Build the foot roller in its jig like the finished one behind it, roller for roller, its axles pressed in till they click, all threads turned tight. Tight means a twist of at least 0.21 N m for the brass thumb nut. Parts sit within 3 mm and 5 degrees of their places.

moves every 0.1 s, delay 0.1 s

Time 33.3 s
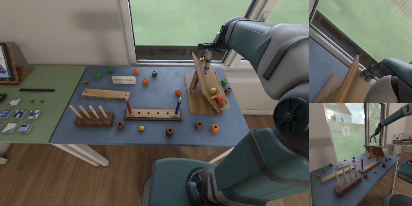C555 R560598378501600500513500599096t515488623i523605624m506606625e547529263

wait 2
Ri501500500
Ri502500500m501500500
Rm502500500
Rm502500500
hold
Ri501500500
hold
Rt500501500i500499500m500499500
R506499498499502501500t500511501i500485501m500488500
R515497495497506502500t500512501i500485501
R524495492494510504500t500515501i500487500m500488500
R530493490493512505500t500513500i500489500m500488500
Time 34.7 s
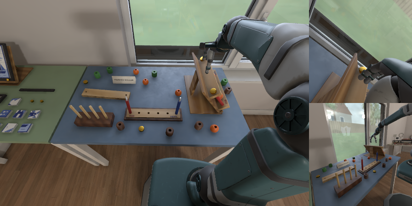C555 R563597377499600498517502598083t515497624i524593626m506597625e547529263

R534493489493514505500t500512500i500490500m500488500
R535493489493514505500t500505500i500495500m500489500
R535493489492514505500t500505500i500497500m500495500
R535493489492514505500t500502500m501500500
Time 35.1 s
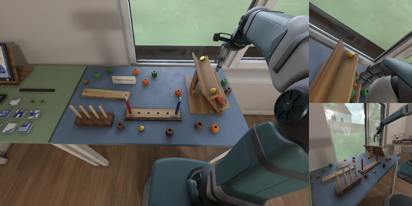C555 R575594372490599489535514593057t515510624i524582625m506583625e549529265

R535493488493514505500t500507500i500496500m500499500
R534494488494514505500t500501500i500499500m500498500
R529495490495512504500t500506499i500496499m500494499
R522496493496508503500t500499500i500501500m500499500
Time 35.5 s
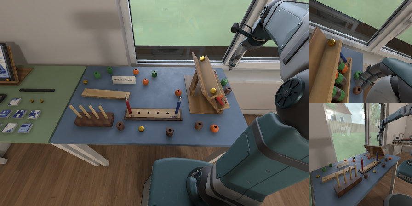C555 R588591367479596482552526581051t515515624i524579625m506581625e553530269

R514497495497505502500
R509498496498503501500
hold
R502500499
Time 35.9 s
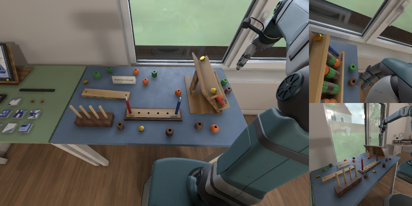C555 R595590365474594480558532575051t515514624i524580625m506580625e555531272

hold
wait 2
R500498500
R500492500e500492501
R500485500e500484501
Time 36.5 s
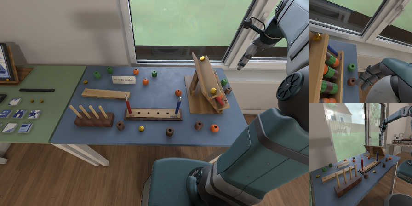C555 R595590365474594480558532575051t515514624i524580625m506580625e555531272

R500478500e500479501
R500474500e500479501
R500475500e500479500
R500478500500501500500e500479500
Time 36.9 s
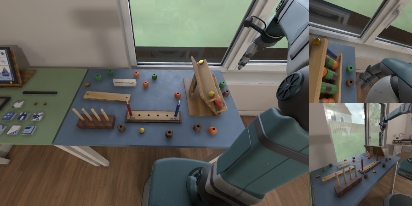C555 R595589365474594479558532575051t515514624i524580625m506580625e555531272

R500479500e500479501
R500480500e500479501
R500480500e500479501
R500479500e500479500
